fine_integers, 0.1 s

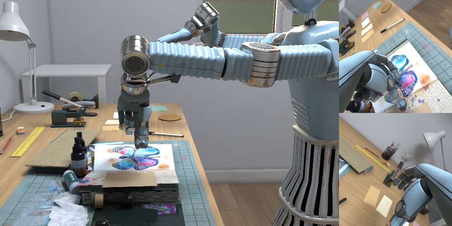R 581 -142 220, 0 0 -100, 100 0 0, 108, tips 16 23 126, 25 155 127, 7 155 127, -11 156 122, -28 156 103. L 652 318 91, -2 34 -94, -6 94 34, 50, tips 16 -56 128, 26 -123 127, 7 -121 127, -10 -63 64, -21 -61 58. Camera 635 1281 406, -5 -97 -24, -100 5 0
58106,-14235,22018,-22208,-22213,18,10800,1608,2282,12634,2492,15526,12730,655,15508,12731,-1141,15581,12247,-2803,15589,10297,65173,31846,9098,959,-30844,-5469,5019,1600,-5558,12810,2613,-12333,12689,656,-12123,12695,-953,-6311,6374,-2145,-6076,5829

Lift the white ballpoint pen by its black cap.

58105,-14253,21988,-22208,-22216,16,10800,1608,2282,12634,2492,15526,12730,655,15508,12731,-1141,15580,12247,-2803,15589,10297,65229,30225,11552,963,-30829,-5431,5313,1612,-5405,12755,2563,-12422,12683,679,-12401,12678,-953,-6310,7074,-2045,-6076,6029
